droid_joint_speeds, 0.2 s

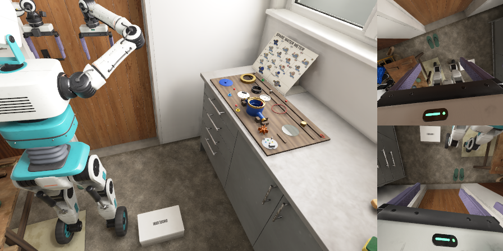R joints 126 49 -98 98 -63 106 -129, 418 -249 1183, 0 0 -100, 0 100 0, 128. L joints 117 13 -88 77 -65 103 -112, 449 30 1183, 0 0 -100, 0 -100 0, 128. Torso joints 399. Base. Camera -792 -570 1719, 73 -11 -67, -13 -99 2

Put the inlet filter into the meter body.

[0.01, 0.02, 0.01, 0.02, 0.01, 0.00, 0.01, 0.00, 0.01, 0.00, 0.01, 0.02, 0.01, 0.00, 0.02, 0.00, 0.000, 0.072, 0.000, -0.23]
